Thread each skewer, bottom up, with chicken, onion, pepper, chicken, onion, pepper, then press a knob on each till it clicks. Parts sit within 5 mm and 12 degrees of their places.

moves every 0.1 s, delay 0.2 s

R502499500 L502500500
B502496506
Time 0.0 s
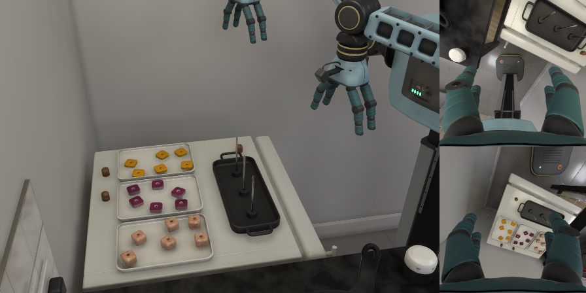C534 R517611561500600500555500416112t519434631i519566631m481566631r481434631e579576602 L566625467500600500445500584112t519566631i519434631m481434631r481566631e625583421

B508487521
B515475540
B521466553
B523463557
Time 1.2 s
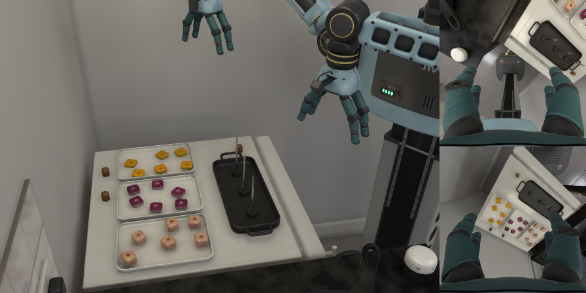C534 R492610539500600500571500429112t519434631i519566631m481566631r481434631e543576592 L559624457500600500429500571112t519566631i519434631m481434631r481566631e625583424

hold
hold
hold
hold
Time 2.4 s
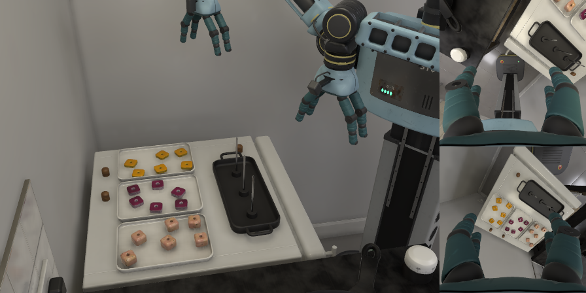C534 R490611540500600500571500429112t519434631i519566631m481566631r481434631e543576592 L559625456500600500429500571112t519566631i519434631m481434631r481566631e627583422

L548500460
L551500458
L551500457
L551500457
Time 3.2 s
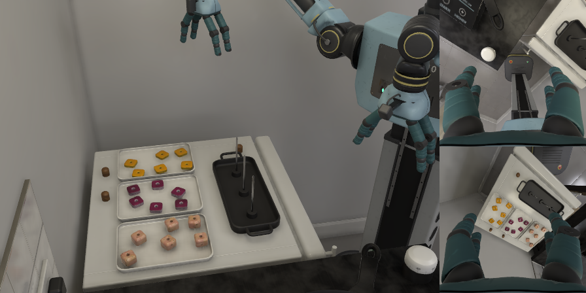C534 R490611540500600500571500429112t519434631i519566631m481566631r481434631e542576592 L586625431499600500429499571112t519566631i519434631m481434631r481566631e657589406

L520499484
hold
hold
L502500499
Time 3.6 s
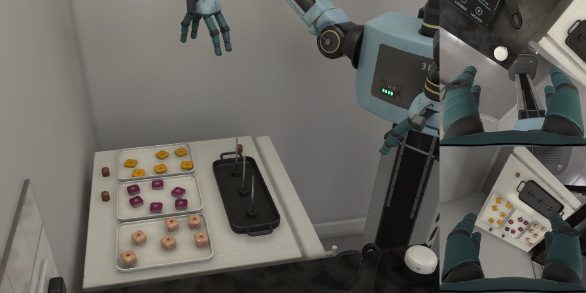C534 R490611540500600500571500429112t519434631i519566631m481566631r481434631e542576592 L594625424500600500429500571112t519566631i519434631m481434631r481566631e665591405

hold
hold
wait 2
L502499501
L503499501
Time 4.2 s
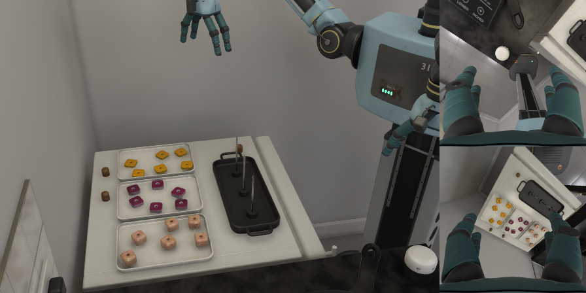C534 R490611540500600500571500429112t519434631i519566631m481566631r481434631e542576592 L594625424500600500429500571112t519566631i519434631m481434631r481566631e665591405

hold
hold
hold
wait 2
R500501503499498500500
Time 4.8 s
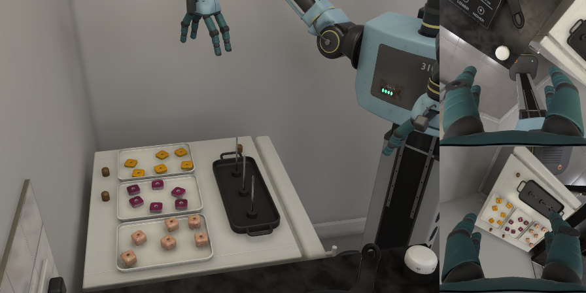C534 R490611540500600500571500429112t519434631i519566631m481566631r481434631e542576592 L595625424500600500429500571112t519566631i519434631m481434631r481566631e666591405

R499503506497495500500e501504505
R497506510494490499500e502508509
R494510514491485499500e502512513
R492515517488480499500e503518518
R491520518486474500500e501524520
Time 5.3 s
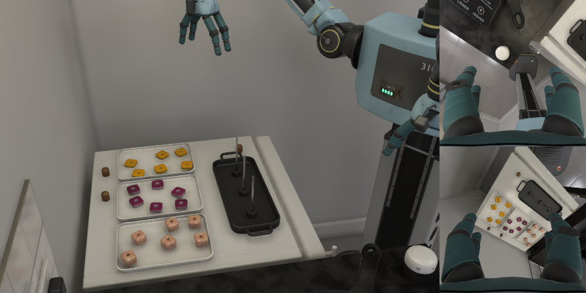C534 R489613542501600495576496435112t519434631i519566631m481566631r481434631e543578595 L595625424500600500429500571112t519566631i519434631m481434631r481566631e666591405

R490526517483468502500e501530522
R490532512480462504500e499535521 L501500500
R490538504478457507500e496541519
R491542493476451510500e492544514
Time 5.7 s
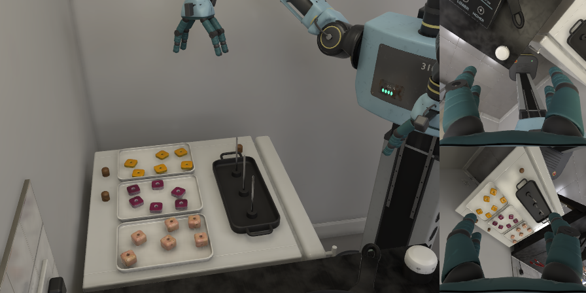C534 R485620547504597478592488464112t519434631i519566631m481566631r481434631e544587601 L595625424500600500429500571112t519566631i519434631m481434631r481566631e666591405

R493544481474446514500e487548508
R495544467473441519500e483548501
R498541454472438524500e481545495
R501536441472435530500e476539487
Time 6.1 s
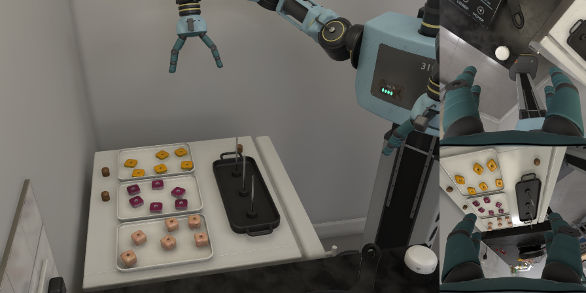C534 R482633543511589456598498520112t519434631i519566631m481566631r481434631e541601605 L595625424500600500429500571112t519566631i519434631m481434631r481566631e666591405

R505529431472433535500e474532480
R508522425473432539500
R512514423474432543500
R514507424476434546500e473507466 Le499500501
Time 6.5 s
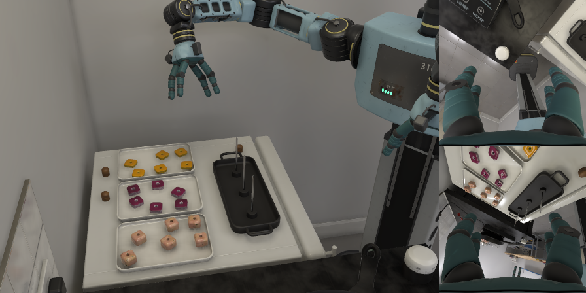C534 R483644523519579442556540573112t519434631i519566631m481566631r481434631e533612600 L595625424500600500429500571112t519566631i519434631m481434631r481566631e666591405

R515501428478436548500e475497465
R514495434480437550500e478485465 Le500498500
R513491440483437552500e482476466
R509488452486444550500e486473470
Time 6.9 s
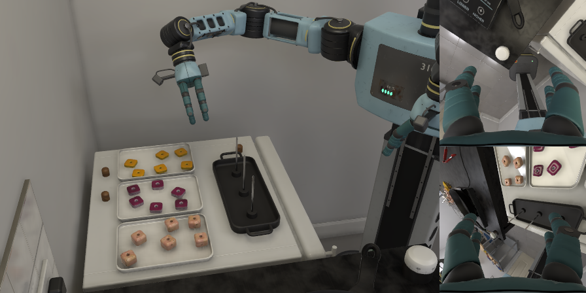C534 R486646500524575439475566571112t519434631i519566631m481566631r481434631e525614590 L594625424500600500429500571112t519566631i519434631m481434631r481566631e666591405

R504486464490450547500e492469476
R500486474492456544500e495470480
R497486482495461540500e499469484
R495486488497467535500e502471489
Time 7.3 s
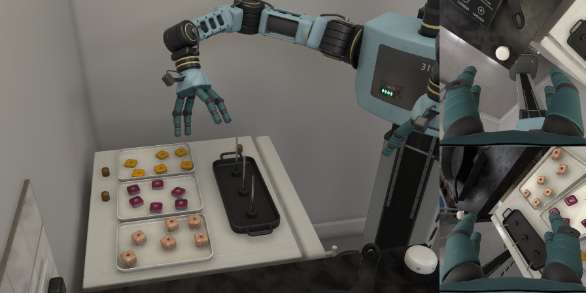C534 R488642486518579442415542531112t519434631i519566631m481566631r481434631e521605581 L595625424500600500429500571112t519566631i519434631m481434631r481566631e666591405

R494487493498473529500e502474490
R493489496499479523500e503479493
R495491499500484517500e503484495
R497494500500490512500
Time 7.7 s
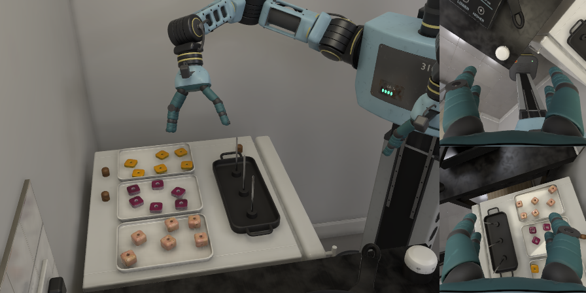C534 R485638483509583445401510499112t519434631i519566631m481566631r481434631e521597578 L595625424500600500429500571112t519566631i519434631m481434631r481566631e666591405

hold
hold
hold
R501499500
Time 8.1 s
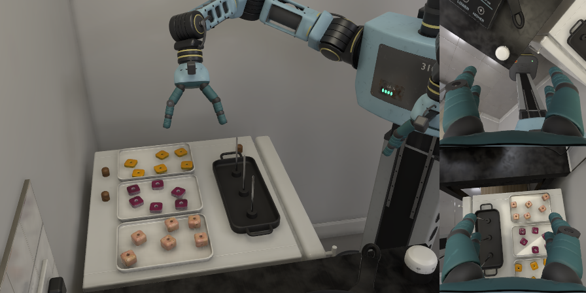C534 R484637483505584445400500490112t519434631i519566631m481566631r481434631e522595578 L595625424500600500429500571112t519566631i519434631m481434631r481566631e666591405

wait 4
R503499501
R503498501
hold
hold
hold
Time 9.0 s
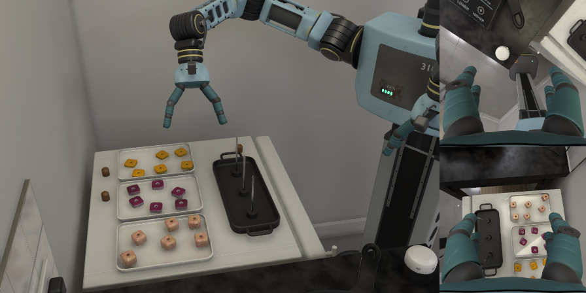C534 R484637483505584445400500490112t519434631i519566631m481566631r481434631e522595578 L595625424500600500429500571112t519566631i519434631m481434631r481566631e666591405

hold
R502502500 L501502500
R502509500e499508498 L501509501e499510499
R502519501e499516498 L502519501e499519499
R501527501e499524498 L502527501e500526499
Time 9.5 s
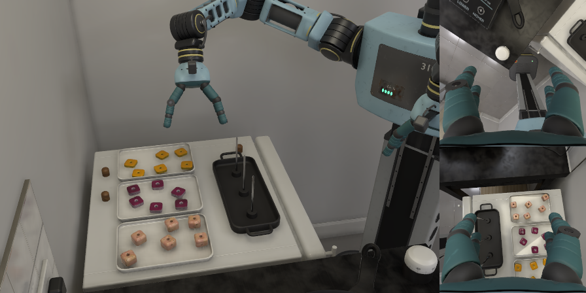C534 R484638483505584445400500490112t519434631i519566631m481566631r481434631e522595578 L595626424500600500429500571112t519566631i519434631m481434631r481566631e666591405

R501529501e499527498 L501530500e500529499
R501527500e499527497 L501527500e499528500
R501519500e500522497 L501519500e498523501
Re500513497
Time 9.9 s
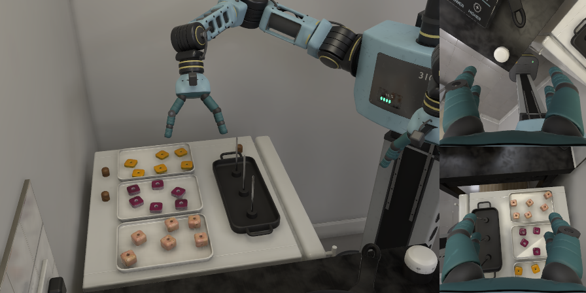C534 R484646483505584446400500490112t519434631i519566631m481566631r481434631e522603578 L595634424500600500429500571112t519566631i519434631m481434631r481566631e666599404

hold
hold
R502499501
hold
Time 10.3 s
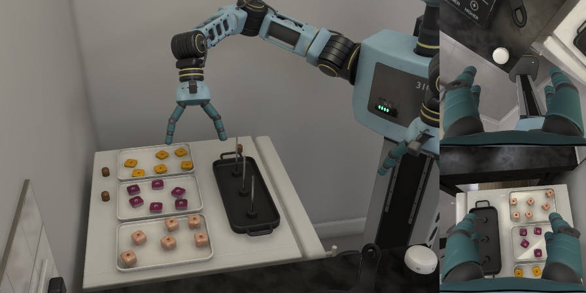C534 R484649483505584445400500490112t519434631i519566631m481566631r481434631e522606578 L595637424500600500429500571112t519566631i519434631m481434631r481566631e666603405

hold
R501508496t500507500i500493500m500493500r500507500
R501519491t500512500i500488500m500488500r500512500e494508491
R500536483t500511500i500489500m500489500r500511500e490516486
R499550478t500511500i500489500m500489500r500511500e487522481
R498562474500500500500t500511500i500489500m500489500r500511500e486522475
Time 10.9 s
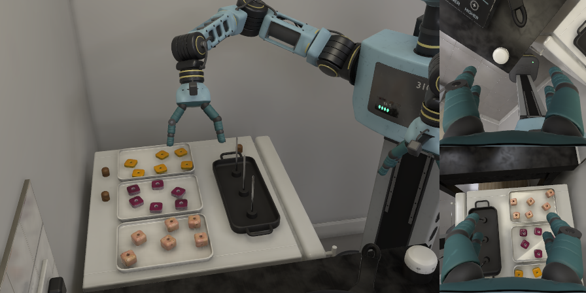C534 R484652482505584446400500490098t519443631i519558632m481558632r481442632e521608577 L595637424500600500429500571112t519566631i519434631m481434631r481566631e666603405

R499568473t500511500i500489500m500489500r500511500
R499569472500500500500t500511500i500490500m500490500r500510500
R500566474t500510500i500490500m500490500r500510500
R500557477t500504500i500491500m500491500r500509500
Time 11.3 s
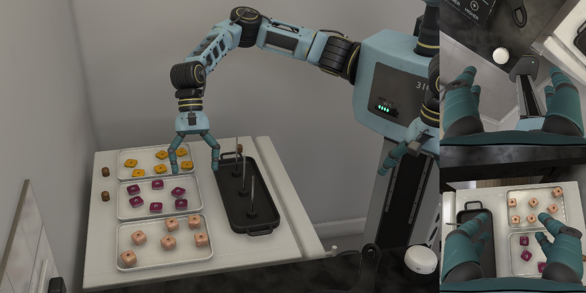C534 R483671474506584446400500490073t519457631i519545632m481545632r481455632e517614568 L594637424500600500429500571112t519566631i519434631m481434631r481566631e666603405

R500547483t500503500i500496500m500496500r500504500
R500533489i500500499m500500499r500500499
R501521495t500509498i500489498m500489498r500511498
R501511498t500501500i500499500m500499500r500501500
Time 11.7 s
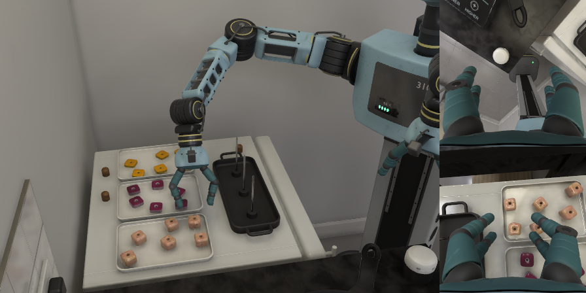C534 R482688466506584446401501490057t519464631i519537632m481537632r481463632e514620560 L595637424500600500429500571112t519566631i519434631m481434631r481566631e666603405

R501505500t500499500i500499500m500499500r500501500
Ri500503500m500503500r500497500
hold
Ri500501500m500501500r500499500
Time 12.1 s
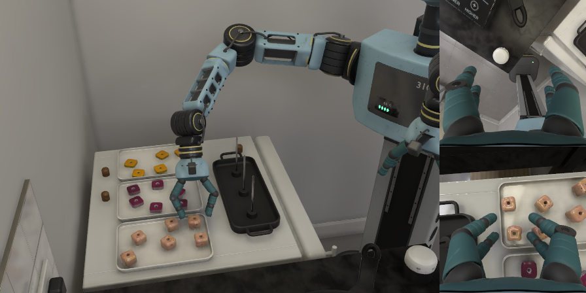C534 R482692466506584446400500490052t519466631i519534631m481534631r481466631e514621559 L595637424500600500429500571112t519566631i519434631m481434631r481566631e666603405

hold
R501500500t500506500i500494500m500494500r500506500
R500505499500501500500t500512500i500488500m500488500r500512500
R498511497500502500500t500512500i500488500m500488500r500512500
R498513498t500512500i500488500m500488500r500512500
R499512499499502501500i500488500m500488500r500511500
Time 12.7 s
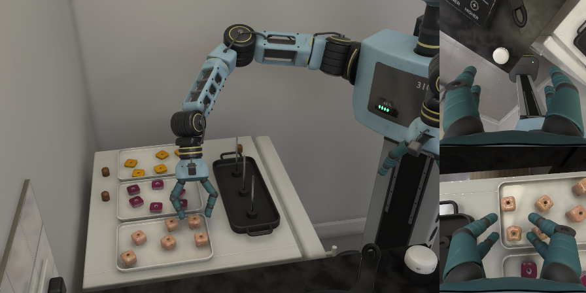C534 R482693465505584446400500491039t519473631i519528631m481528631r481472631e514622558 L595637424500600500429500571112t519566631i519434631m481434631r481566631e666603405

R500509500t500504499i500495499m500495499r500505499
R501507500t500504498i500494497m500493497r500508497
R501507500500500500500i500496498
Rt500503499i500496498m500490497r500510497
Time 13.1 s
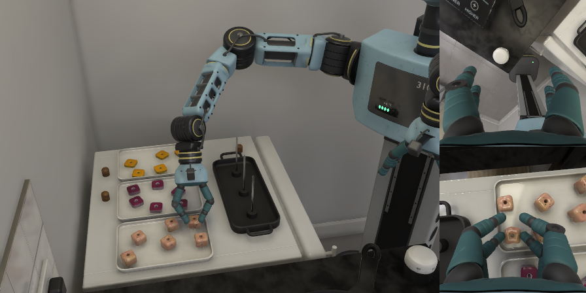C534 R482696465504584445400500493018t519483631i519517631m481521631r481478631e514623557 L595637424500600500429500571112t519566631i519434631m481434631r481566631e666603405

Rt500502499i500496499m500489497r500511497
Rt500503499i500496498m500488496r500513496
Ri500496498m500487496r500514496
Rt500503499i500496498m500486495r500515495
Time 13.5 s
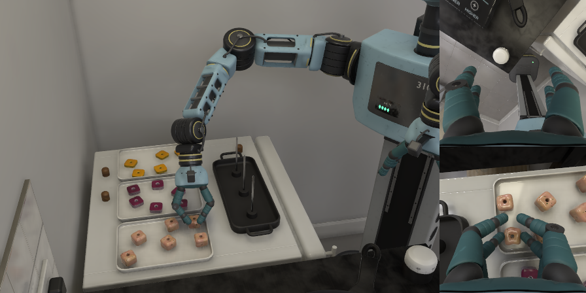C534 R482697465504584445400500493010t519486629i519512628m481521630r481478631e514623557 L595637424500600500429500571112t519566631i519434631m481434631r481566631e666603405

R501499501t500503499i500496499m500485495r500516495
R502490503i500496499r500517495e501492502
R504478506m500485495e502487509
R511463518500499500500i500499500e504487527
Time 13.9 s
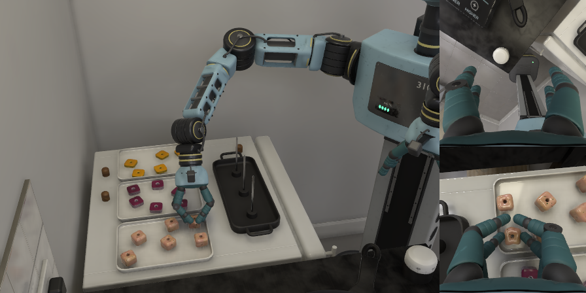C534 R482697465504584446400500492001t519490628i519507626m481520630r481479631e514623557 L595637424500600500429500571112t519566631i519434631m481434631r481566631e666603405

R519452532500498500500e508489545
R526447546500497500500
R530447556500496500500
R533449560500495500500
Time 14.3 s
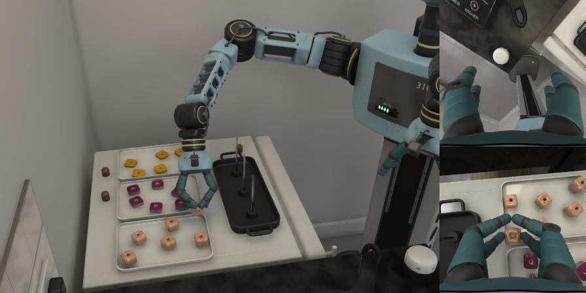C534 R486685472504584445400500491000t519490628i519506626m481521630r481479631e516619569 L595637424500600500429500571112t519566631i519434631m481434631r481566631e666603405

R534450562500495500500
R535452562501495499500
R536455564501495499500
R537463565501496499500
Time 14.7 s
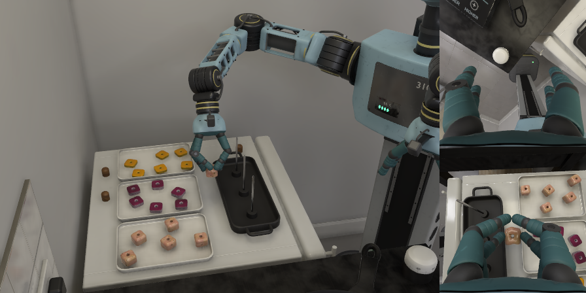C534 R496669491506583445401499487000t519490628i519506626m481521630r481479631e525623590 L595637424500600500429500571112t519566631i519434631m481434631r481566631e666603405

R536473565501496500500e541541541
R531487557e538539531
R525498546501497500500
R517506529
